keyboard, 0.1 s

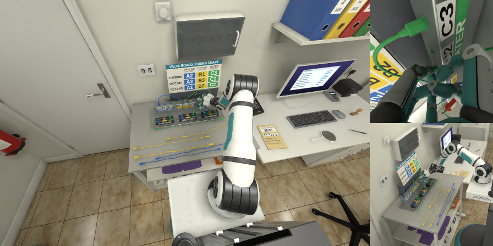R 133 781 825, -48 49 72, -76 17 -62, 15, tips 0 -4 145, 26 -8 108, 16 22 108, -8 13 146, 20 7 93. Base. Camera 1732, 0 81 59, 100 0 0

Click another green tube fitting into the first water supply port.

> a1 f1 s1 e3 x3
